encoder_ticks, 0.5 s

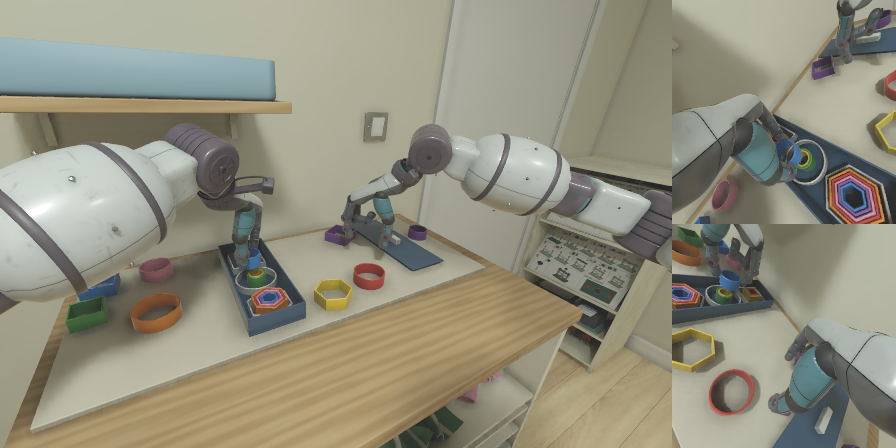R joints 122 52 -73 103 78 -69 21, 804 -175 968, 0 0 -100, 85 52 0, 47, tips 21 12 153, 21 104 155, 9 54 93. L joints 122 42 -74 99 72 -71 29, 834 101 969, 1 1 -100, -88 47 0, 26, tips 21 -25 153, 22 -88 154, 9 -56 79. Torso joints 291. Base. Camera 253 195 1288, 81 -42 -40, -45 -89 4
3432,2634,1214,3222,2935,1261,2284,47,21,12,153,21,104,155,9,54,93,3441,2531,1204,3176,2863,1235,2380,26,21,-25,153,22,-88,154,9,-56,79,291,0,0,2048

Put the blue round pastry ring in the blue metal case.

3420,2700,1234,3109,3013,1274,2104,47,22,11,153,21,104,155,9,54,93,3437,2532,1200,3202,2852,1227,2412,11,22,-36,152,23,-78,153,9,-56,79,290,0,0,2048
